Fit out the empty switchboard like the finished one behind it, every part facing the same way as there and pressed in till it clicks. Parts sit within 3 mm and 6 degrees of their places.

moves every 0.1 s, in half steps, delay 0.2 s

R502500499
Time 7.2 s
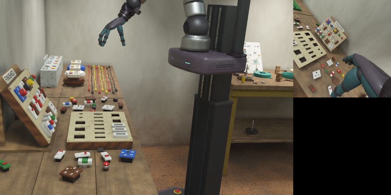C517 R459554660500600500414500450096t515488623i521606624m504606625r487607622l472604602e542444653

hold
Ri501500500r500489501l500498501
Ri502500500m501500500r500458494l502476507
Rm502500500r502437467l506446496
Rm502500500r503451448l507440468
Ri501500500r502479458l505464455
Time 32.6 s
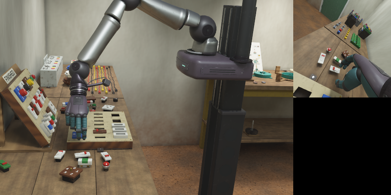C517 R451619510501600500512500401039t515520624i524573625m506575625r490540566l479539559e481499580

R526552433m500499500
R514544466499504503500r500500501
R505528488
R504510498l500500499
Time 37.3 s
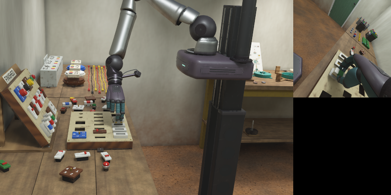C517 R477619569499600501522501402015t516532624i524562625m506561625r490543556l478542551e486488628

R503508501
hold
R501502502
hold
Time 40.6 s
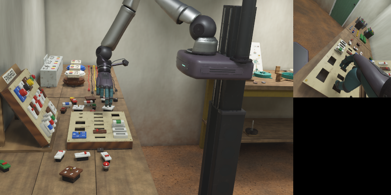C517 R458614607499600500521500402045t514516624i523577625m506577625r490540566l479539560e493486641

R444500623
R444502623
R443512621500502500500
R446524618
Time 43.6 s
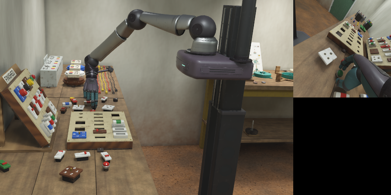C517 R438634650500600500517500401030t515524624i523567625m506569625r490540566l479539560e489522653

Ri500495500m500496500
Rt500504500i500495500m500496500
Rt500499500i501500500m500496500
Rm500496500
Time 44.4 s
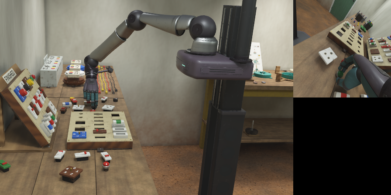C517 R438634650500600500518500402022t515525624i524562625m506561625r490540566l479539560e489523652

R495420446t501509499i499496499m500497499r500500497l501501497
R494428413t501509498i499494498m500496498r500500497l501501497
R491450386t501510498r500500497
R490468370r500500497l500500498
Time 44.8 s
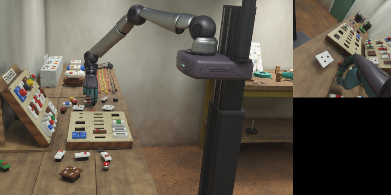C517 R437623644500600500518500402020t515527624i524562625m506562625r490540562l479540556e488511650

R490484366r500500497l500500498
R489492364l500500498
R489498364
R490500366r500501498l500501498
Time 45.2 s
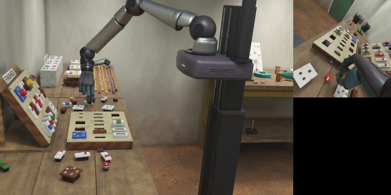C517 R435619625500600500518500402020t515527624i524562625m507562625r490540559l479540554e485503641

R490502370
R491506381e477500438
R494512404t502510498r499501499l500501499
R497516432
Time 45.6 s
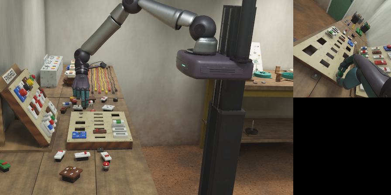C517 R432620601500600500518500402020t515527624i524562625m507562625r490541557l478541551e482502632

R499514462
Rr500502499
hold
hold
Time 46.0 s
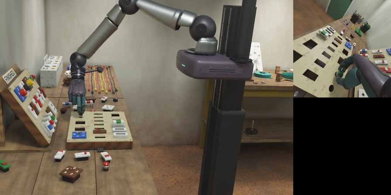C517 R432622593500600500518500402019t515527624i524562625m507562625r490542556l478542551e480504627

hold
R503498501
hold
R504498503
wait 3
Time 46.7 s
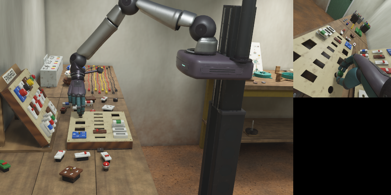C517 R432622593500600500518500402019t515527624i524562625m507562625r490543555l478542551e480504627

hold
R502500499501502497500
R500502496503502492500
R500504496504502491500
R500508496
R502510499
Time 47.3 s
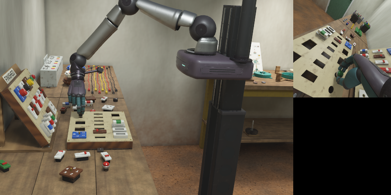C517 R432623592502600500517500401019t515527624i524562625m507562625r490543555l478542551e479505626

R502510499
R501510502
R502510499
R503510501
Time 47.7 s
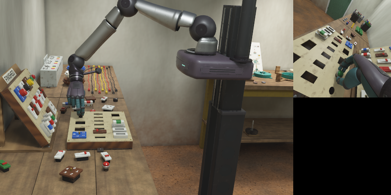C517 R432624592504600502517501401019t515527624i524562625m507562625r490543555l478542551e478506625

R503510501
R503508501
hold
hold
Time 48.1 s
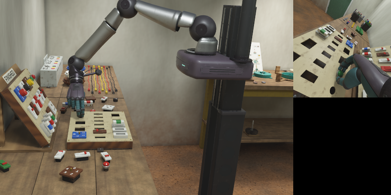C517 R432626592504600502517501401019t515527624i524562625m507562625r490543555l478542551e478508625

hold
Rt500507498i499495499m500498500
R502496499t500502500i500498500m500499500
Rt500499500i500501500m500501500
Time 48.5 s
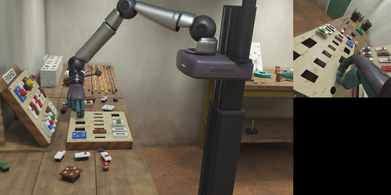C517 R432627592504600502517501401020t515527624i524562626m507562625r490543555l478542551e478508625

R502490499t500497500i500503500m500503500
R502468499t500496500i500505500m500505500
R502446499498500501500
R503450492491500500500t500499500i500504500m500504500r500499502l500499501
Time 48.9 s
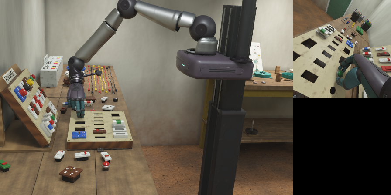C517 R432624592504600502517501401028t515523625i524566626m507566625r490543555l478542551e478507625

R503470485483500502500t500501500i500503500r500498506l501498505
R503492476476500501500r500499504l500498504
R502502474474500502500r500498506l501499506
R502512481481500503500r500499505
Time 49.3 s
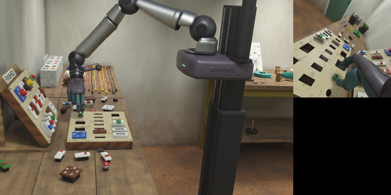C517 R432619590504600495517494402031t515523625i524569626m507569625r490541560l478540555e480504628

R503520489r500499505l501499504
R503528496r500500502l500500502
R502530499498500501500r500500501l500500501
R502534499
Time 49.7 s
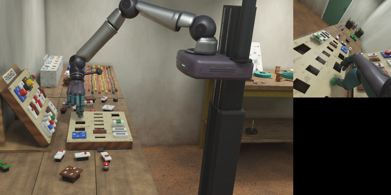C517 R432622587502599486517486402030t516524624i524569626m507569625r490540566l479539560e480509631

R504540498
hold
R508532494t497496501
R508510494t496495502
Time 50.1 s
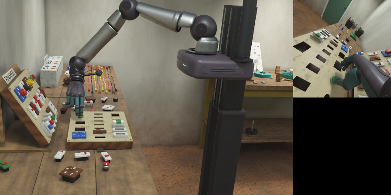C517 R431623588501599488517487402026t517528623i524569626m507569625r490540566l479539560e479510630

R508488494t496494502
R506482495t496494502
Rt496495501
R504488500t499499500
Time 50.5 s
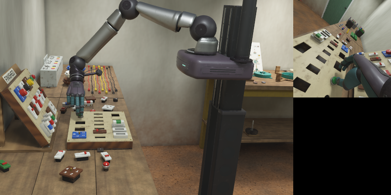C517 R432622587502599487517487402032t514522625i524569626m507569625r490540566l479539560e480509631

Rt501502500
Rt502503500
hold
R498498514t501490500i500511500m500512500
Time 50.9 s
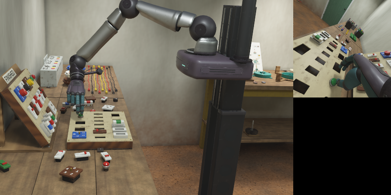C517 R432620587502599486517486403031t514524625i524569626m507569625r490540566l479539560e480508631

R492496542502502499500t501479500i500521500m500522500
R484496574504504500500e506504515
R478498601507506501500t500489499
R473502615510508502500
R471506623510508502500
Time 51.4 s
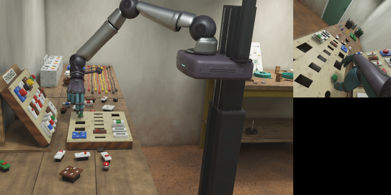C517 R430620594502599487516487402069t515505625i524589626m507590625r490540566l479539560e481508634

R472506625510508502500
R472508625510508502500
R474510621512508501500
R475514614512508501500
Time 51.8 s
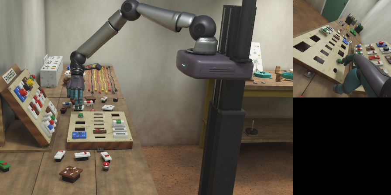C517 R425621617501600493511493401072t515503624i524590626m507591625r490540566l479539560e482513639

R479516596510506502500
R485518571507506501500
R491518545
R496510522503502501500
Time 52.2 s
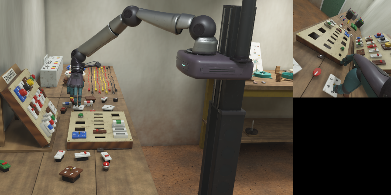C517 R421623632500600498508498400072t515503624i524590626m507591625r490540566l479539560e483521643

hold
hold
hold
hold
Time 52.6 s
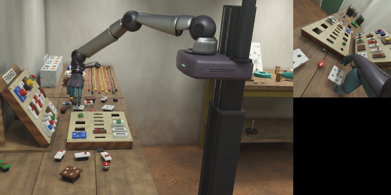C517 R420625637500600499506499400072t515503624i524590626m507591625r490540566l479539560e483524643

hold
hold
R501500497
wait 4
R504516498t500506500i500496500m500495500
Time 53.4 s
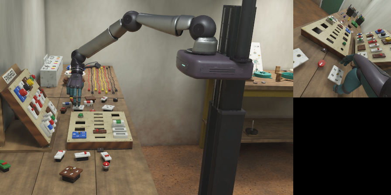C517 R420626636500600499507499400072t515503624i524590626m507591625r490540566l479539560e483524643

R506532499
R506540499502500499500t500506500m500495500
R504532500t500505500i500496500m500495500
R502520499t500505500m500495500
Rt500504500i500496500m500495500
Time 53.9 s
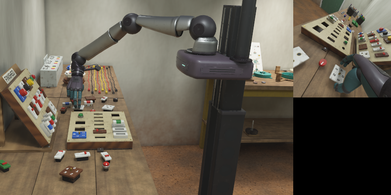C517 R420630636500600500506500400061t515509624i524586626m507585625r490540566l479539560e483529643

Rt500504500i500496500m500495500
Rt500504500i500495500m500495500
Rt500499500i500495500m500501500
Ri500499500m500499500
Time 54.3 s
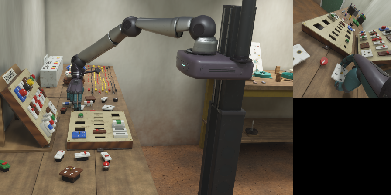C517 R420632636501600500506500400052t515513624i524581626m507580625r490540566l479539560e483530642

Rt500508499i499497499m500496499r500500499l500500499
Rt501517498i499494499m500492498r500500497l501500497
R502496499t501522497i499491499m499490498
R504488498r500500497l501501497
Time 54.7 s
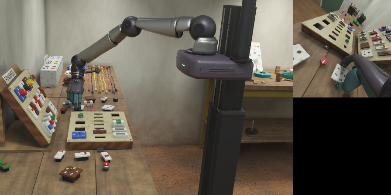C517 R420632636501600500506500400050t515514624i524579625m507579625r490540564l479539558e483530642

R504458494t501521497i499489499m500489498r500500497
R505426484l500500498
R511404456501498502500r500500497l500500498
R520406425500496500500e502380479
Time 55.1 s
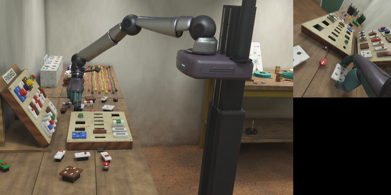C517 R421625635500600500507500400049t515515624i524579626m507579625r490540561l479540555e483524643

R528426393500494500500r500501497l500501498e499390462
R533452375500494500500e496412453
R534474365500494500500e494434449
R536488360t502521496r500501499l500501498e493448447
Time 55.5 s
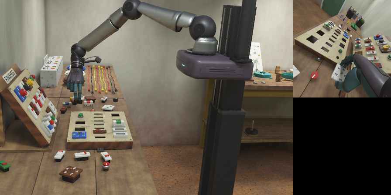C517 R424615621500600500509500400049t515515624i524579626m507579625r490541558l478541553e483506638

R536496360500496500500e492460446
R535498358498494501500e491470444
R534498359498494501500r499501499
R534498359498494501500
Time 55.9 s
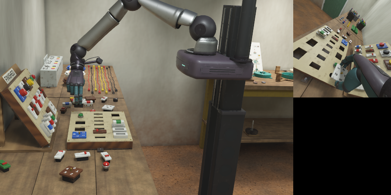C517 R429614599500600501512501401049t515515624i524579626m507579625r490542557l478542551e482498630

R534500361500494500500
R535504363
R535514370500496500500
R531524381500496500500
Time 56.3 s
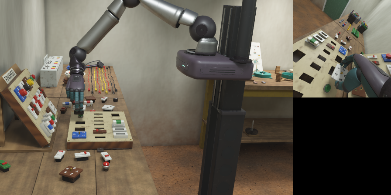C517 R434614576500600500515500401049t515515624i524579626m507579625r490542556l478542551e481495620

R524534411
R516536443
R507528474498498501500
hold
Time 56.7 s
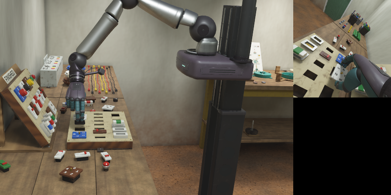C517 R438619559500600501517501401049t515515624i524579626m507579625r490542556l478542551e478498611

hold
hold
hold
hold
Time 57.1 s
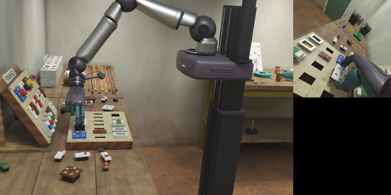C517 R438621558500600500517500402049t515515624i524579626m507579625r490542556l478542551e478500611

hold
R502498504
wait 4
R503500501
R503502501501498497500
R503506501
R501508502
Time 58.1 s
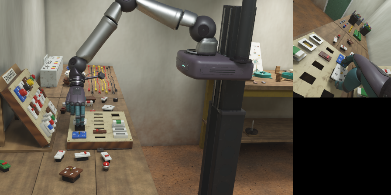C517 R438621558501600500518500402049t515515624i524579626m507579625r490542556l478542551e478500611

R501510502499498498500
R501510502
R503512501
R502510499
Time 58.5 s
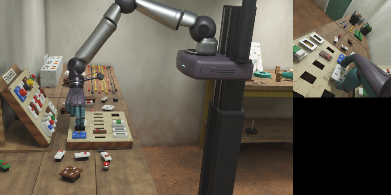C517 R438623558502600500519500402049t515515624i524579626m507579625r490542556l478542551e477502611

R502510499
R500510500e497508490
R501512502
R501512502
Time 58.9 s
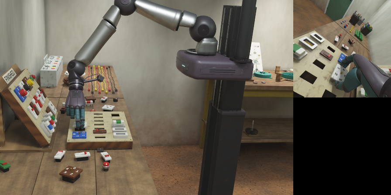C517 R438625558502600500519500402049t515515624i524579626m507579625r490542556l478542551e477504610

R503510501
hold
hold
hold
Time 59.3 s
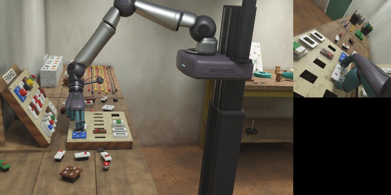C517 R438627558502600500519500402049t515515624i524579626m507579625r490542556l478542551e476506610

Rt501516497i500493499m499492498r500501500
R503496501t500505500i500497500m500497500r500501500
R503494501t500499500i500501500m500501500r500499500
R501490502t500497500i500503500m500503500r500499500
R501476502t500496500i500505500m500505500
R501462502
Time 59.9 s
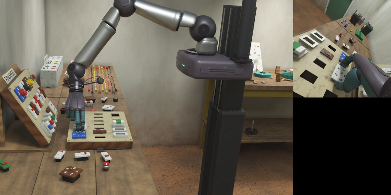C517 R438626558502600500519500402053t515512624i524580626m507580626r490542556l478542551e476505610

R503466501r500499502l500499501
R503478501r500499506l501498505
Rl500499504
Rl500499503
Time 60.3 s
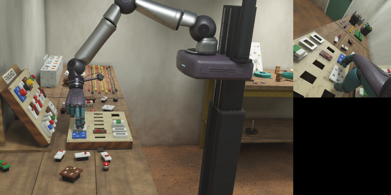C517 R438621558502600500519500402060t515509625i524584626m507584626r490541559l478540553e477501610

Rr500500502l500500502
Rt500501500r500500502
R509492486500504500500t500505500i500496500m500495500r500499504l501499504
R522478464500512500500
R540472433500520500500t500504500i500495500m500495500r500500502
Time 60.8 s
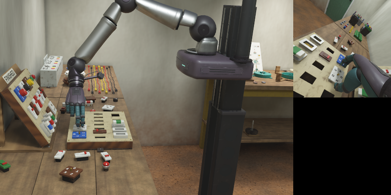C517 R438621558502600500519500402057t515511625i524583626m507583626r490540564l478539557e477501610

R555476406501530502500t500504500i500495500m500496500
R565486390501536502500i499498499m500498499
R568492382501540502500t500510499i499495499m500494499r500500498l500501498
R570496381498542501500t500502500i500498500m500498500r500500499l500501500
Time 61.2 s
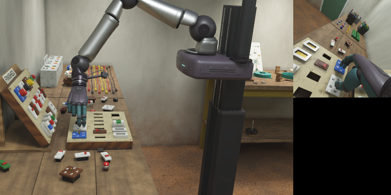C517 R445618545501600500504500400046t515516625i524577625m507577625r490540566l479539560e479495606

R570498381498542501500t500499500i500500501m500501500r500500501
R570498381498542501500r500500501l500500501
R570498381500542500500i500501500
R570500381501542502500e491538453
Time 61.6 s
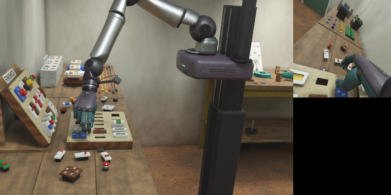C517 R456618525501600500481500402043t515518624i523576626m507576625r490540566l478540560e479494600

R570506381501542502500e488556450
R567518389501540502500
R559532400500538500500
R546544423498534501500
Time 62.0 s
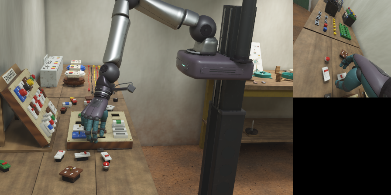C517 R466618507501600500461500408044t515517624i523576626m507577625r490540566l478539560e478502591

R531548451498528501500
R517540476499518503500
hold
hold
